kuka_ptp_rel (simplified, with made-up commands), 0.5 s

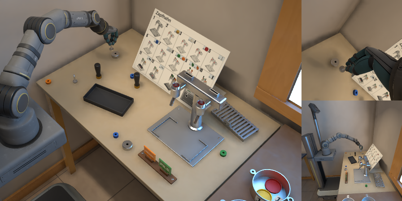R joints -30 61 -12 61 -13 26 37, 651 221 118, 0 0 -100, 100 0 0, 0, tips 13 32 104, 20 44 105, 6 44 105. Torso joints 577. Base. Camera -179 -879 1198, 48 48 -73, 72 -70 1

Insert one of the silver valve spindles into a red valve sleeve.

PTP_REL {A1 6.44, A2 -13.68, A3 0.63, A4 17.53, A5 0.38, A6 -4.97, A7 -4.76}
